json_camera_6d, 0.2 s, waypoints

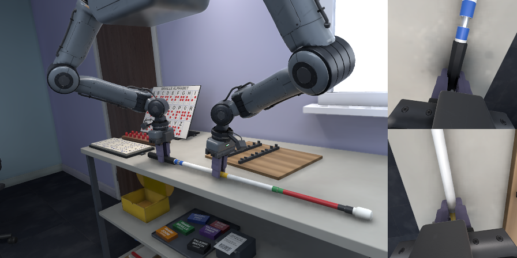R 82 145 903, -5 94 33, 70 -21 68, 16. L -121 119 1104, 8 97 21, -70 21 -68, 21. Base. Camera 358, -8 -97 -21
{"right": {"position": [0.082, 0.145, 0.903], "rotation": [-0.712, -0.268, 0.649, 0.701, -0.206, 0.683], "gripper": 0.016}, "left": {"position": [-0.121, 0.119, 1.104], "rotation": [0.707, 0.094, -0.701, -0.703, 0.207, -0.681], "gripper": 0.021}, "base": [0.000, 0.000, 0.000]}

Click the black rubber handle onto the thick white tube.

{"right": {"position": [0.082, 0.145, 0.903], "rotation": [-0.712, -0.271, 0.648, 0.701, -0.206, 0.683], "gripper": 0.000}, "left": {"position": [-0.115, 0.120, 1.097], "rotation": [0.707, 0.095, -0.701, -0.703, 0.207, -0.681], "gripper": 0.000}, "base": [0.000, 0.000, 0.001]}
